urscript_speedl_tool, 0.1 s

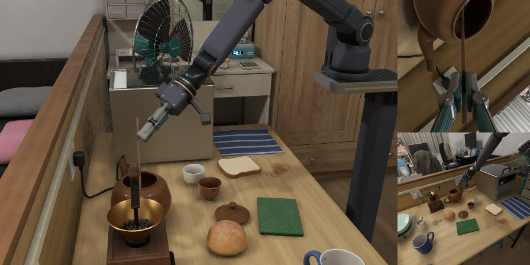R -127 388 902, -63 64 -43, -5 -59 -81, 5. Camera 582, 0 39 92, 100 0 0

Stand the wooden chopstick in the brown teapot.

speedl(in_tool([0.045, -0.019, 0.059, 0.00, 0.00, 0.00]), a=5)
rq_move(255)
